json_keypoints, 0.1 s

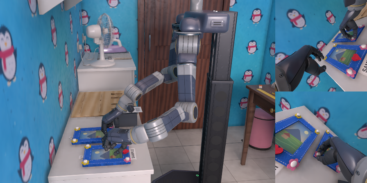R 431 300 35, 0 0 -100, 96 27 0, 8, tips 15 34 125, 24 58 126, 6 55 125, -10 41 59, -22 41 53. L 380 519 92, 40 -15 -91, -85 31 -42, 23, tips 15 -28 124, 23 -65 126, 6 -65 125, -10 -40 66, -22 -39 59. Base. Camera 186 1383 640, 10 -94 -33, -99 -10 0
{"right": {"points": [430.8, 300.3, 154.7, 418.0, 296.5, 34.6, 444.6, 304.0, 34.7], "thumb": [15.5, 34.0, 124.9], "index": [23.6, 57.9, 125.5], "middle": [6.1, 55.3, 125.1], "ring": [-9.9, 41.3, 59.0], "little": [-21.9, 40.9, 53.5]}, "left": {"points": [332.6, 537.0, 200.4, 362.0, 525.8, 82.7, 398.3, 512.6, 100.7], "thumb": [15.1, -27.8, 124.1], "index": [23.4, -65.3, 125.6], "middle": [5.8, -65.5, 125.4], "ring": [-9.6, -40.0, 65.6], "little": [-21.6, -39.2, 59.3]}, "base": [0.0, 0.0, 0.000]}

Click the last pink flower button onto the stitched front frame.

{"right": {"points": [430.5, 299.9, 152.7, 417.8, 296.1, 32.6, 444.4, 303.6, 32.8], "thumb": [15.5, 33.0, 124.9], "index": [23.6, 58.9, 125.5], "middle": [6.1, 56.4, 125.1], "ring": [-10.0, 41.3, 59.0], "little": [-21.3, 41.0, 52.9]}, "left": {"points": [332.5, 536.9, 200.5, 361.8, 525.8, 82.7, 398.4, 512.5, 100.8], "thumb": [15.2, -27.5, 124.2], "index": [23.4, -65.4, 125.6], "middle": [5.8, -65.5, 125.3], "ring": [-9.6, -39.2, 65.1], "little": [-20.7, -39.4, 59.3]}, "base": [0.0, -0.2, 0.000]}
